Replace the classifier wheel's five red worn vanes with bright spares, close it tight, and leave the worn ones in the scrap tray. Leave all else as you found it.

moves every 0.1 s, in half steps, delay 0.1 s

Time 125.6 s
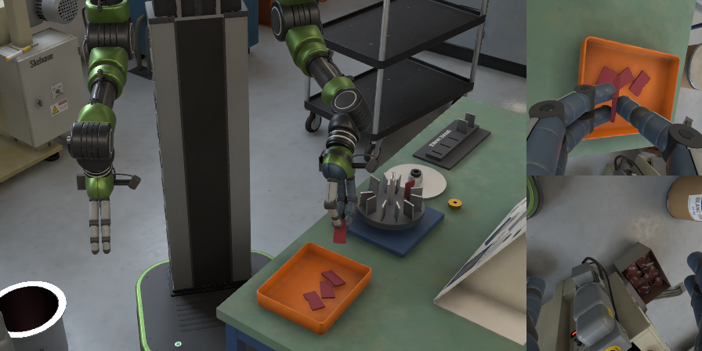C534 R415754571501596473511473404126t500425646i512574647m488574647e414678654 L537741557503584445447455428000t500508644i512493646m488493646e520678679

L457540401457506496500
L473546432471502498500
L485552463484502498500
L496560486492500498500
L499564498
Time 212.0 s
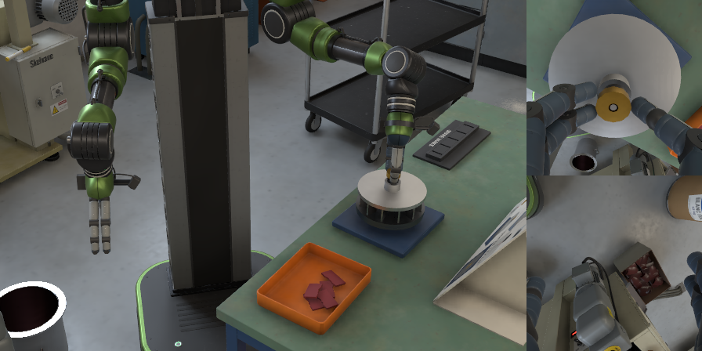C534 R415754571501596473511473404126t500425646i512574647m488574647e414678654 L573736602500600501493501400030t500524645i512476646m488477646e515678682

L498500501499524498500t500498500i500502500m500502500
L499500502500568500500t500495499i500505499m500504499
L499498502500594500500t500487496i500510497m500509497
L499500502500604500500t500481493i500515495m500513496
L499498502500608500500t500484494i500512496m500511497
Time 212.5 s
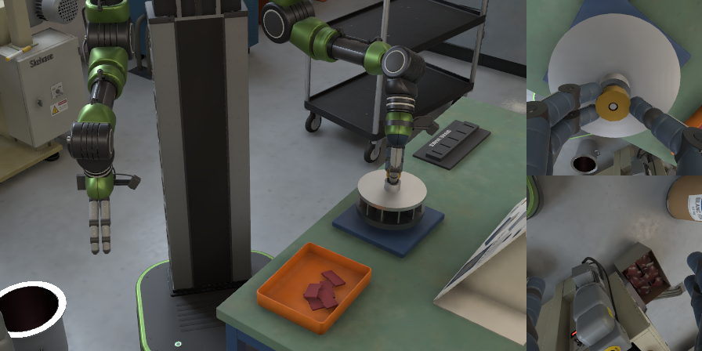C534 R415754571501596473511473404126t500425646i512574647m488574647e414678654 L572736602501600501477501403023t500521645i512481646m488481646e516678681

L499498502499608502500t500486495
L499498502499608502500t500488496i500510497m500509497
L499498502499600502500t500492497i500507498m500506498
L499498502501572502500t500497499i500502499m500502499
L499498502502532501500t500501500i500499500m500499500
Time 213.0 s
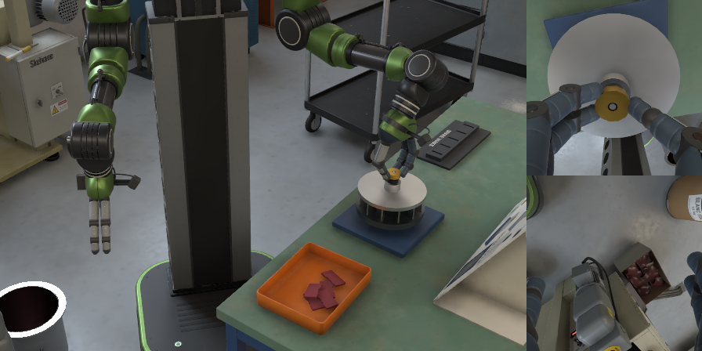C534 R415754571501596473511473404126t500425646i512574647m488574647e414678654 L572736602501600499411501454022t500520644i512481646m488481646e526678670

L499498502502478501500t500502500i500498500m500498500
L499498502500432500500t500503500i500497500m500497500
L499498502500406500500
L499500502498396499500i500498500m500498500
L499498502498394499500
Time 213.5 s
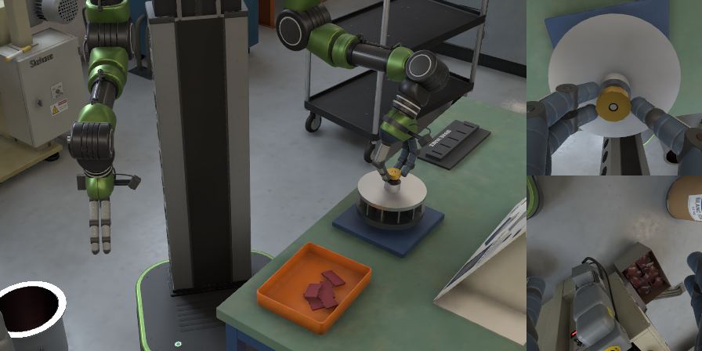C534 R415754571501596473511473404126t500425646i512574647m488574647e414678654 L572736602500600501429501429029t500524645i512478646m488478646e521678675

L499500502498394499500
L499498502498394499500i500499500m500499500
L500500500498400499500t500498501i500503501m500503501
L500498500498430499500t500497500i500502500m500502500
L500498500499470498500t500487496i500511497m500510497
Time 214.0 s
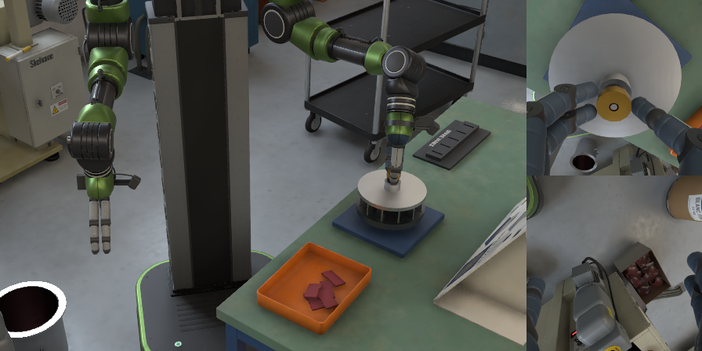C534 R415754571501596473511473404126t500425646i512574647m488574647e414678654 L573736602500600501499501400029t500523645i512478647m488478646e514678683

L499498502499524498500t500475489i500520492m500519493
L499500504501568498500t500476489m500519493
L499498504500594500500t500482493i500514495m500513496
L499498504500604500500t500485495i500511497m500510497
L499498504499608502500
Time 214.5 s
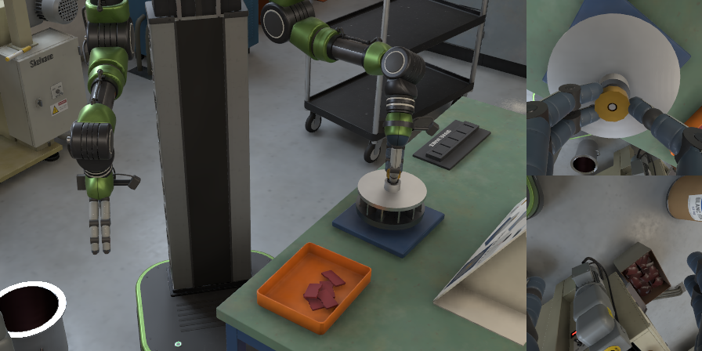C534 R415754571501596473511473404126t500425646i512574647m488574647e414678654 L572736602501600501477501403022t500520644i512481646m488481645e516678681

L499498504499608502500
L499498502499608502500
L499498502499602502500t500486495m500509497
L499498502499574502500i500510497m500509498
Lt500487496
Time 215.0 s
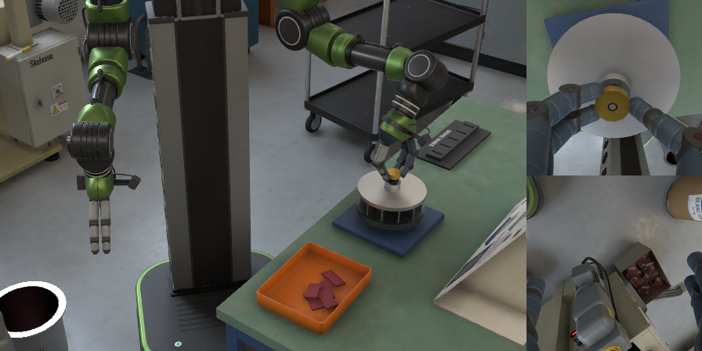C534 R415754571501596473511473404126t500425646i512574647m488574647e414678654 L572736602501600500415501447022t500521644i512481646m488481645e524678672

Lm500508498
Lt500488496i500509497
L499498502500502500500
Lt500489497i500508498m500507498
Lt500492497i500506498m500505498
Lt500497499i500502499m500502499
L499498502500494500500t500501500i500499500m500499500
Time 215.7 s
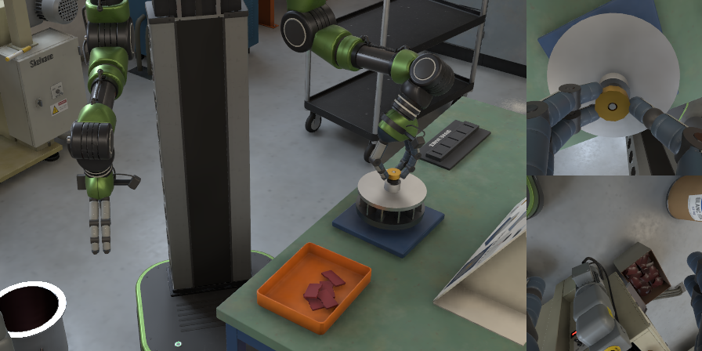C534 R415754571501596473511473404126t500425646i512574647m488574647e414678654 L572736602500600500407500463023t500521645i512481646m488481646e527678670

L499498502500464500500t500502500i500498500m500498500
L499500502500430500500t500503500i500497500m500497500
L499500502500406500500
L499498502498396499500
L499498502498394499500i500498500m500498500
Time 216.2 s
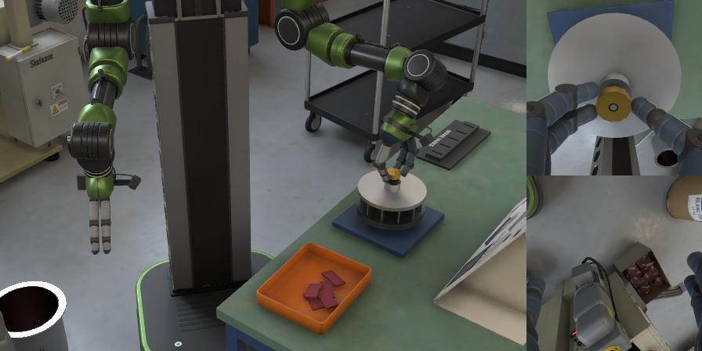C534 R415754571501596473511473404126t500425646i512574647m488574647e414678654 L572736602500600501429501429030t500524645i512478646m488478646e523678673

L499498502498394499500i500498500
L500498500498394499500t500501500
L500498500498400499500t500497501i500504501m500503501
L500498500498430499500
L499498502499470498500t500496500i500504500
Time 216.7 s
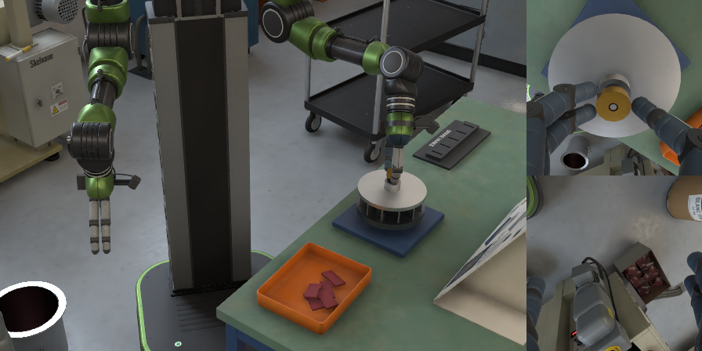C534 R415754571501596473511473404126t500425646i512574647m488574647e414678654 L573736602500600501499501400030t500524645i512477647m488477646e514678682

L498500501499524498500t500493498i500506498m500506498
L498500501501568498500t500499500i500501500m500501500
L499500502500596500500t500499500i500501500
L499498502500604500500
L499498502499606502500m500501500
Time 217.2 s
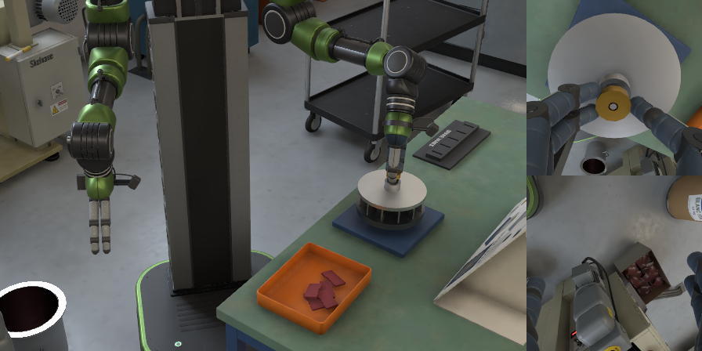C534 R415754571501596473511473404126t500425646i512574647m488574647e414678654 L572736602501600501469501405025t500522646i512480647m488479647e516678681

L498498501499606502500
L497498503501606502500t500498500
L499498502501602502500t500502500i500496499m500496500
L499498502501572502500t500504500i500495499m500494500
L500498500500530500500t500505500
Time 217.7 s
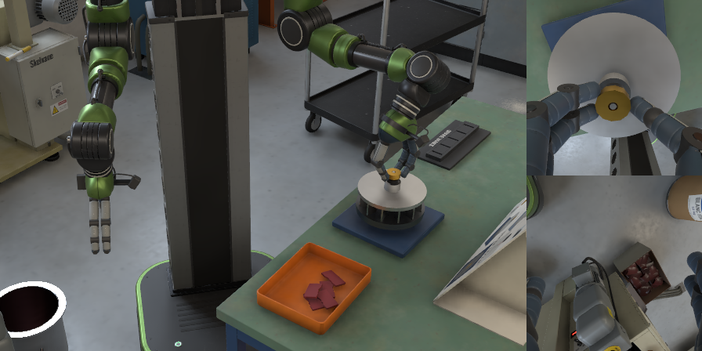C534 R415754571501596473511473404126t500425646i512574647m488574647e414678654 L572736602501600500411501454027t500523646i512478647m488478647e525678672

L499498502500476500500m500497500
L499500502500432500500t500501500
L499498504500406500500m500501500
L499498502500396500500
L499498502498394499500
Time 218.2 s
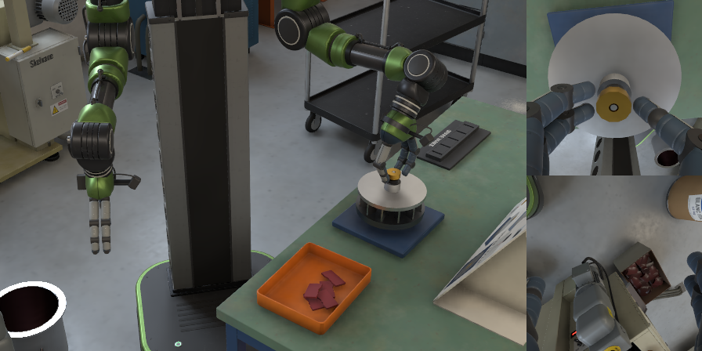C534 R415754571501596473511473404126t500425646i512574647m488574647e414678654 L572736603500600501429501429035t500527646i512474646m488474647e523678673

L500498500498394499500
L499500502498394499500
L500498500498400499500t500495500i500503501m500505500
L498498501497430497500i500504501
L498498499499470498500
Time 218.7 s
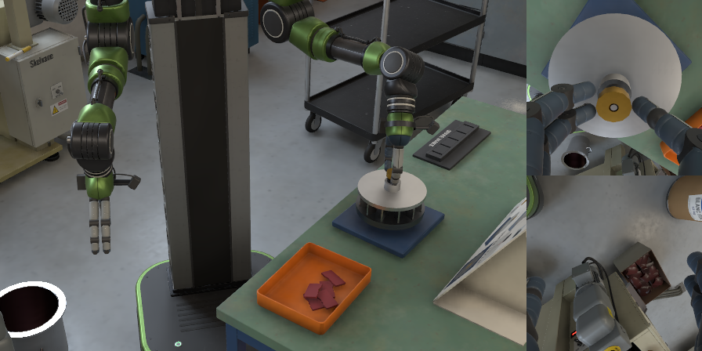C534 R415754571501596473511473404126t500425646i512574647m488574647e414678654 L573736602500600500503500400029t500523646i512476647m488478647e514678683

L498500501499524498500t500497499i500502499m500503499
L499500502500566500500t500498500i500503500m500501500
L499500502500594500500
L499498502500604500500t500499500i500502500
L499498502500608500500
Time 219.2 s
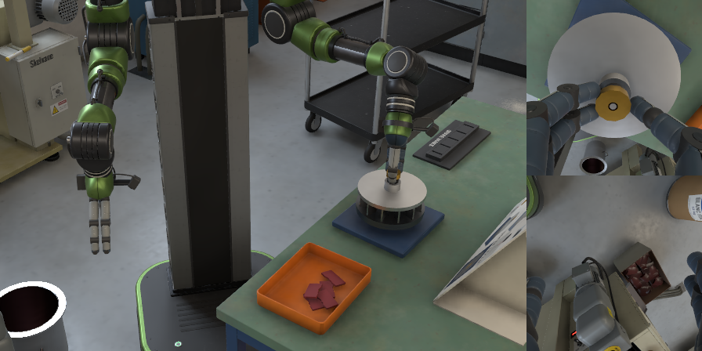C534 R415754571501596473511473404126t500425646i512574647m488574647e414678654 L572736602501600500462501408026t500522646i512479647m488479647e517678679

L499498502499608502500t500498499
L499498504501606502500
L499498502501600502500
L499498502501570502500i500502499
L499498502499538502500m500501499
